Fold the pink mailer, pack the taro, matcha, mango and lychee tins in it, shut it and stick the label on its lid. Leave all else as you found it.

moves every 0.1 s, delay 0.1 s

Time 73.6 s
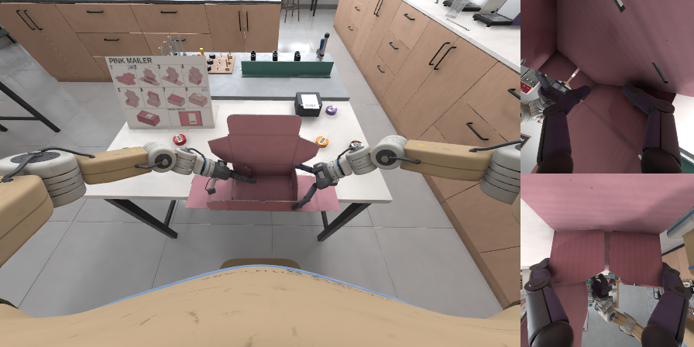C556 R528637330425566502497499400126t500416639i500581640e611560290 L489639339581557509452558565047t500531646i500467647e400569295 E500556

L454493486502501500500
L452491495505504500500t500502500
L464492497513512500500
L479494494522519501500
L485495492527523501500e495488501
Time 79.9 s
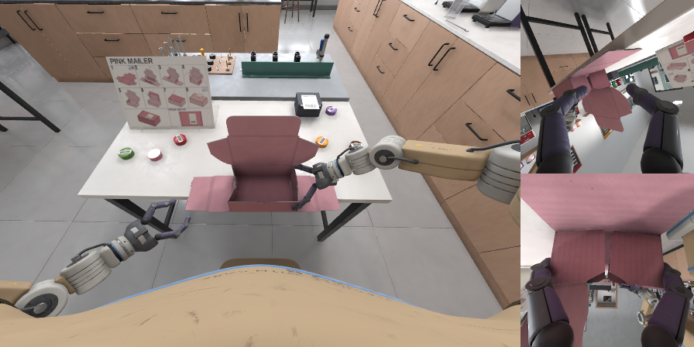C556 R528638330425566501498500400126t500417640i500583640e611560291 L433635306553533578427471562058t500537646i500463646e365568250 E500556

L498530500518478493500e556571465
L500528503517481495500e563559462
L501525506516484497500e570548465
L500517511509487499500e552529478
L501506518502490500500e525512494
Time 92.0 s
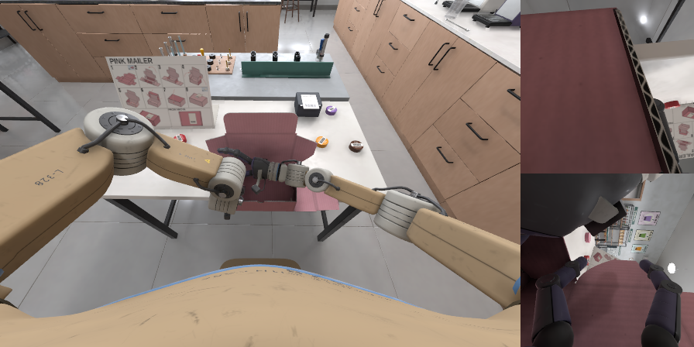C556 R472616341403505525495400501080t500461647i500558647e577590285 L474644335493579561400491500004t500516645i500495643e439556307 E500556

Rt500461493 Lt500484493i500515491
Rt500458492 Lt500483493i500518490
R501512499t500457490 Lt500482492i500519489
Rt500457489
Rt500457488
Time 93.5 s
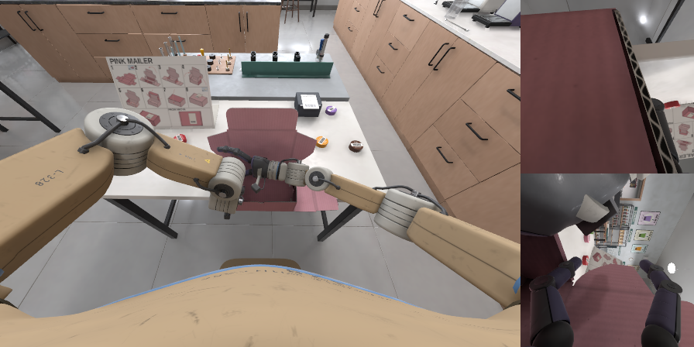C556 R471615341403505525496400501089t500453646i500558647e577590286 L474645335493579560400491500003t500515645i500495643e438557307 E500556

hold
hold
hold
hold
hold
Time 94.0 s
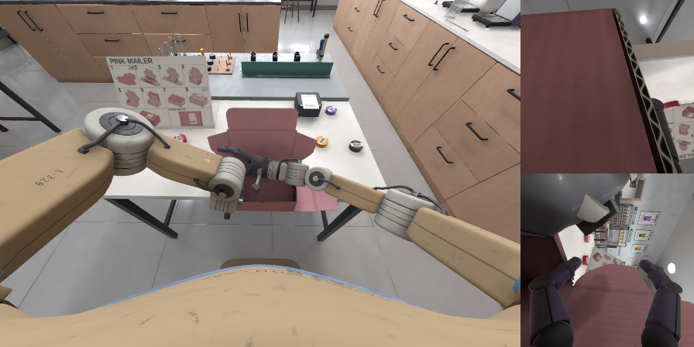C556 R471615341403505525496400501089t500452646i500558647e577590286 L474645335493579560400491500003t500515645i500495643e439557307 E500556

hold
hold
hold
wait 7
R499508500 L500498499t500491497i500510495
R497499501500501498500 L499496500500501499500t500501500i500501500
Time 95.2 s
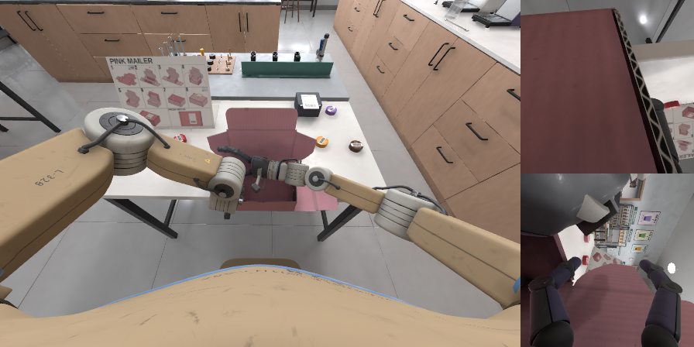C556 R471615341403505525495400501090t500451645i500558647e577590286 L474645335493579560400491500003t500515645i500495643e439557307 E500556

R497493502 L498495501t500502500i500498500
R498491501500501497500t500496500i500494500 L497494501500501500500t500504500i500497500
R508495496497501486500t500518503i500488500e519485510 L496495501t500511500i500486500
R522498490495500478500t500522503i500488500 L496492500499500500500t500523501i500469501
R540498487t500514502i500488500 L498480494496500499500t500519501i500468501e493480506
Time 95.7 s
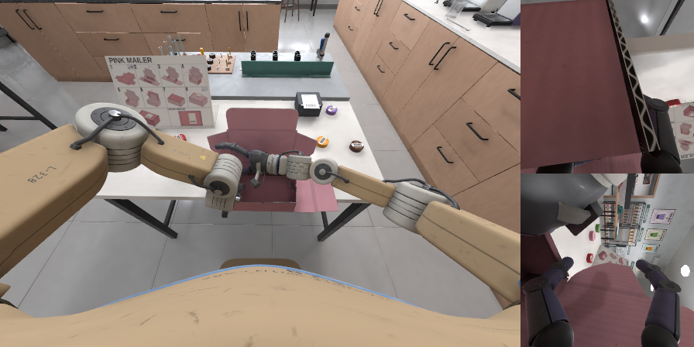C556 R473611340406520526481402506087t500446645i500550647e581587287 L473643335494580560400491502023t500524645i500485644e437555306 E500556

R554499487501500500500t500503500i500489500 L499467489492500498500i500480501e494464507
R561498488503499506500i500495500 L501461488490499497500i500493501e494451507
R563498489503499508500t500503500i500495500 L502462489488499497500e494448504
R561499489502499508500t500507500 L509470493485499498500t500501500e497460500
R560499489502499508500t500501500i500494499 L519478498483499498500e502473498
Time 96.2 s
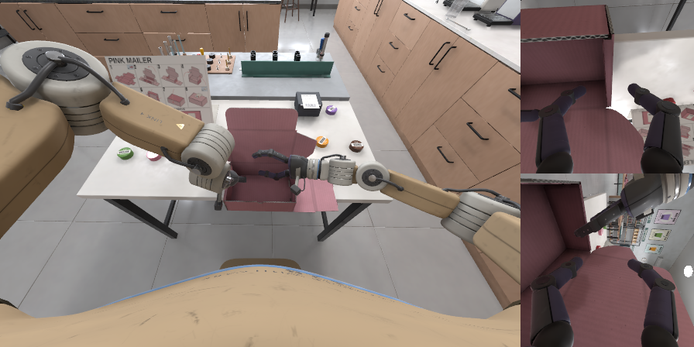C556 R503611334405519527482402505066t500456646i500539647e606582278 L473626330497589546400496502064t500540646i500460647e434535309 E500556

R559499489503500509500t500513498i500478495 L529486502480500498500e512488498
R557502487505500506500t500505500i500494500 L534492505479500498500e521500498
R551508480515501493500t500502500i500506501 L531500508482500498500
R544513474525502479500t500497501 L523510509486500498500
R539517469530503472500 L511520512
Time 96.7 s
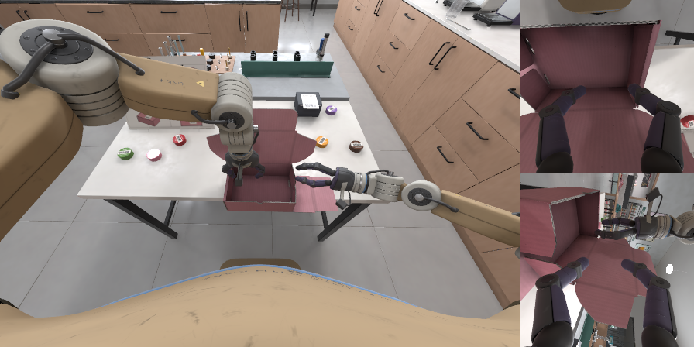C556 R533613326406515530480403489052t500463646i500532646e624575262 L489623332500599512400499503064t500540646i500460647e441530308 E500556

R534519469531504471500 L503528514
R530517473530504472500 L499531513500499500500
R529516476528504473500 L498529511
R526515480526504474500 L498523505
R525514482526504475500 L498518501
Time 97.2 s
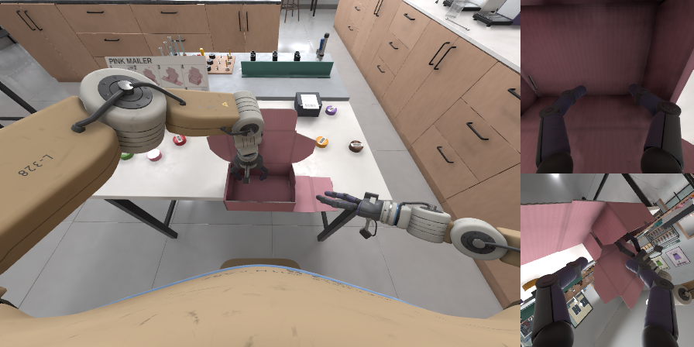C556 R552624312425540552435444448058t500462646i500536646e637561246 L491638339500600508400500502064t500540646i500460647e451541306 E500556

R524514483526504475500 L499515499
R524514484526504476500 L499513499
R523516484527504476500 L499511499
R521518486526506477500 L499507499
R518526491526512484500 L497505498
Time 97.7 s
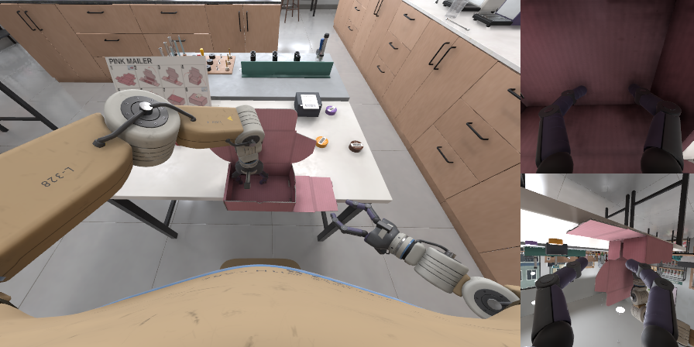C556 R566633304448538577419507442058t500462646i500536646e637563237 L491645340500600508400500502063t500541646i500461646e454548304 E500556

R512533498525518493500 L497505498
R505534502523520500500
R501531504520519503500e431564474 Li500499501
R500528506516517504500e425553478
R499516512508513502500 Li500498502
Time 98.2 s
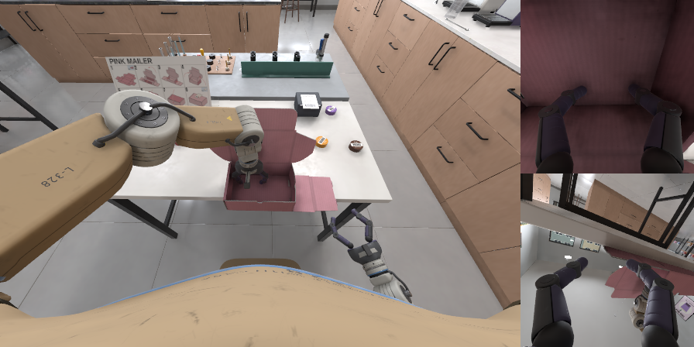C556 R573648305478505597408531478058t500462646i500536646e612594225 L491645340501600509400500502063t500540646i500461646e453548305 E500556

R498506519502510501500
R498500523500508501500 Lt500501501
R499496522498504502500
R500487518491493504500
R500478512484482508500
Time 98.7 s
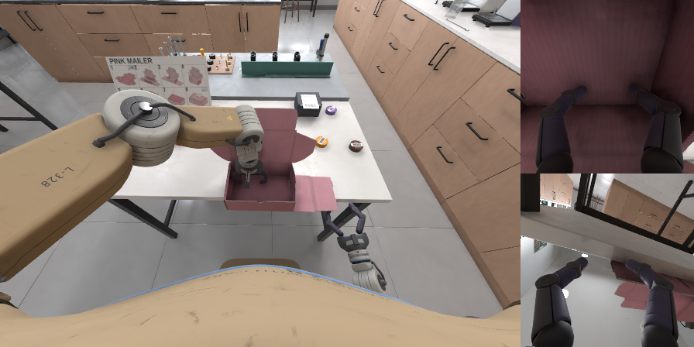C556 R573650315491503600405528490058t500462646i500536646e598603227 L492645340501600509400501502063t500540646i500461646e454548305 E500556

R499475508480477513500 Li500498502
R496475508479478517500 Li500497502
R492476507479483519500
R490477507478486523500
R486481504478491525500i500501501 Li500496501
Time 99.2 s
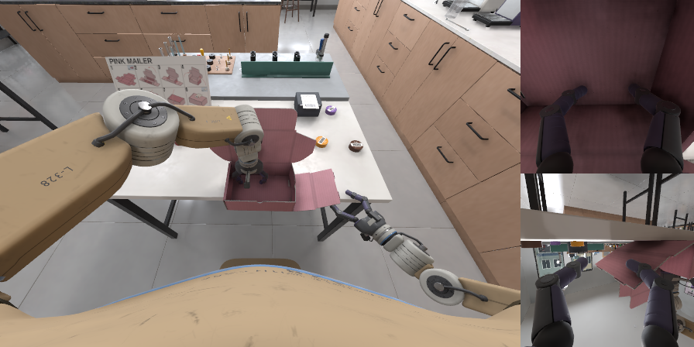C556 R571639320454528584412491454058t500462646i500537646e628579236 L491645340501600508400501502063t500540646i500461647e453548305 E500556

R483483502478496526500
R481486500478500526500 Li500496501
R480487499478502526500
R479488499478503526500i500501500 Lt500501500i500495501
R478489498478503526500 Li500495502
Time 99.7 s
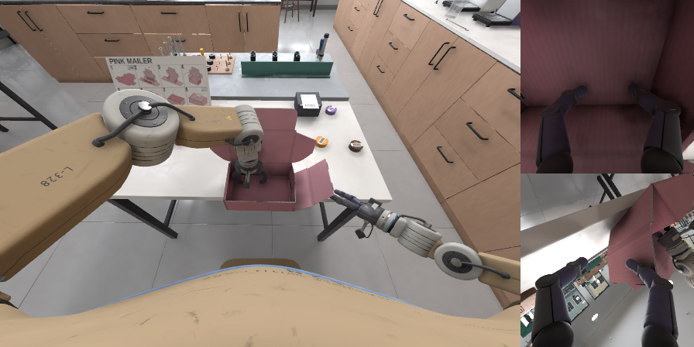C556 R561632321436531571432434468058t500462646i500537647e633571241 L491645340501600508400501502063t500540646i500461646e453548305 E500556

R476490498481503528500
R472492499484503530500i500501499 Lt500502500
R470493499485503531500
R471494498486503528500t500501500
R470493499486503521500 Li500494502
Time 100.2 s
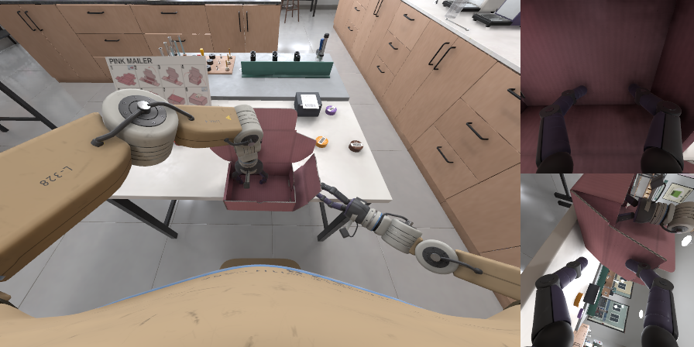C556 R547628320427515566478403498057t500462646i500536646e628579241 L491645340501600508400501502063t500540646i500461646e453548305 E500556

R470491501488501511500
R468489503491498493500e500497517
R471488504495495477500i500501501
R483492502498496481500 Lt500502501i500493501
hold
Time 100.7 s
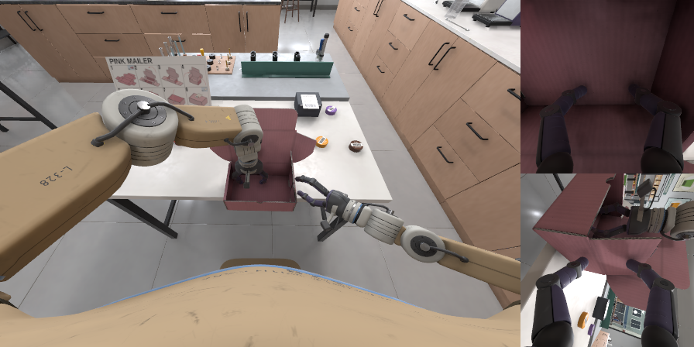C556 R532623322427529562473405514057t500463646i500537646e625582247 L491645340501600508400501502063t500540646i500461647e453548305 E500556

L498505498t500502501
R499499499500499499500
hold
hold
R491500504495498485500t500499500 Li500493501
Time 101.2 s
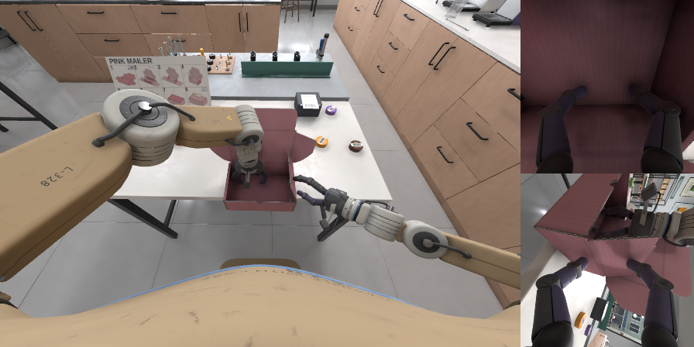C556 R531623322428532561470406514058t500463646i500537647e625581249 L491645340501600508400501502063t500540646i500461646e453548305 E500556

R485501508491495470500t500501500i500499500
R486502510492494463500t500506499i500492499 Li500492501
R489505510494493462500t500512498i500482497
R491508511497493461500i500484497 Lt500503500
R492511513501493461500t500502500i500495500e431477579
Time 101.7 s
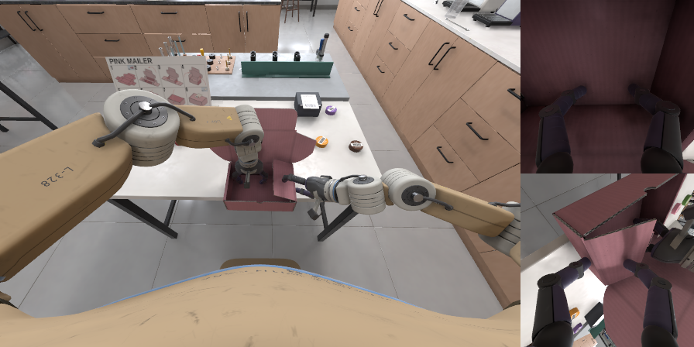C556 R526627325451572549425437518044t500469645i500529645e617579271 L491645340501600508400500502063t500540646i500460646e453548305 E500556

R492514516505493461500i500501500e420466572
R493519516508493462500t500503500i500499500e416463555
R499524515510494467500t500507500i500495500e426474531
R504528513510496475500e443488513 Li500492502
R505521507507498484500i500494499e463496505
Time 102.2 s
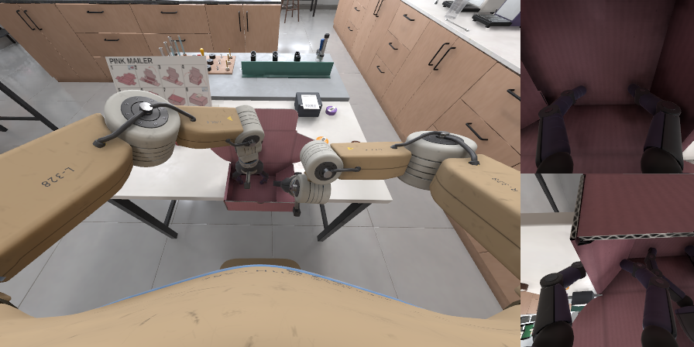C556 R526638333497583556400495503037t500472645i500526645e580565302 L492645340501600508400501502063t500540646i500460646e454548304 E500556

R504509502503500492500t500505499i500491499e480498502 Lt500504501
R504503500500500495500t500506499i500491499e489497501
R504503499500500496500t500507498i500491498e491496501 Lt500504500
R504502499t500507499i500489498e494495501
R504502499t500506498i500487497e497495501 Lt500504500
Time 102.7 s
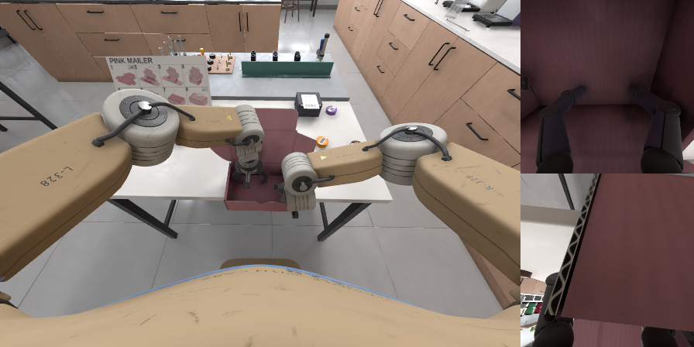C556 R528643335507579560400508502025t500480644i500521645e568562304 L492645340501600508400501502065t500541646i500460647e454548305 E500556

R504502499499501499500t500506498i500486496e499496502 L499505498500500501500
R505502499t500506498i500484496e499497501
R505502499t500507498i500483495e499495502
R506502499i500482495e499494502 Li500493501
R506502499t500508498i500480494e500495502 Lt500502501
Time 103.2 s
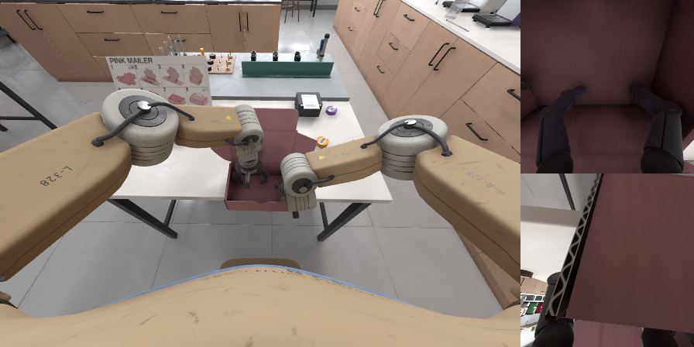C556 R528643335508580560400508503023t500482644i500522645e567559305 L492645340502600508400501502066t500542646i500459647e454548305 E500556

R506502499t500508497i500479493e500496501 Lt500501501i500497501
Rt500509496i500478492e500498501 Lt500494499i500510499
Rt500510496i500477492 Lt500487498i500521497
Rt500510496i500475491 Lt500479496i500532493
Rt500511495i500474490 Lt500484497i500527495
